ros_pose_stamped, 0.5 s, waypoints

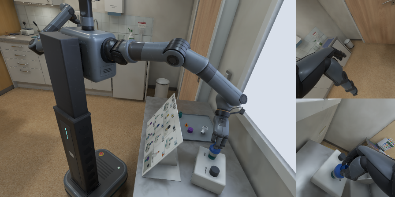R 171 -771 978, -1 0 -100, -96 -29 1, 13, tips 17 32 124, 25 60 124, 6 63 124, -13 40 60. L 344 493 1264, 0 0 -100, -100 0 0, 96, tips 17 13 122, 29 -106 123, 6 -107 125, -18 -107 121. Base. Camera -501 -782 1526, 72 47 -50, 59 -81 8
right_pose: {position: {x: 0.1707, y: -0.7712, z: 0.9782}, orientation: {x: 0.802, y: -0.598, z: -0.004, w: 0.006}}
right_gripper: {position: 0.0130}
right_thumb: {thumb_x: 0.0169, thumb_y: 0.0316, thumb_z: 0.1236}
right_index: {index_x: 0.0246, index_y: 0.0597, index_z: 0.1244}
right_middle: {middle_x: 0.0056, middle_y: 0.0627, middle_z: 0.1243}
right_ring: {ring_x: -0.0132, ring_y: 0.0402, ring_z: 0.0599}
left_pose: {position: {x: 0.3438, y: 0.4930, z: 1.2637}, orientation: {x: 0.707, y: -0.707, z: 0.000, w: 0.000}}
left_gripper: {position: 0.0960}
left_thumb: {thumb_x: 0.0169, thumb_y: 0.0127, thumb_z: 0.1219}
left_index: {index_x: 0.0291, index_y: -0.1060, index_z: 0.1235}
left_middle: {middle_x: 0.0056, middle_y: -0.1070, middle_z: 0.1246}
left_ring: {ring_x: -0.0180, ring_y: -0.1070, ring_z: 0.1210}
base: {forward: 0.0000, left: 0.0000, turn_left: 0.000}

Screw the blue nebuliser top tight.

right_pose: {position: {x: 0.1694, y: -0.7700, z: 0.9788}, orientation: {x: 0.687, y: -0.727, z: -0.002, w: 0.007}}
right_gripper: {position: 0.0000}
right_thumb: {thumb_x: 0.0187, thumb_y: 0.0464, thumb_z: 0.1189}
right_index: {index_x: 0.0237, index_y: 0.0532, index_z: 0.1223}
right_middle: {middle_x: 0.0056, middle_y: 0.0560, middle_z: 0.1216}
right_ring: {ring_x: -0.0132, ring_y: 0.0412, ring_z: 0.0580}
left_pose: {position: {x: 0.3432, y: 0.4936, z: 1.2636}, orientation: {x: 0.707, y: -0.707, z: 0.000, w: 0.000}}
base: {forward: 0.0000, left: 0.0000, turn_left: -0.001}
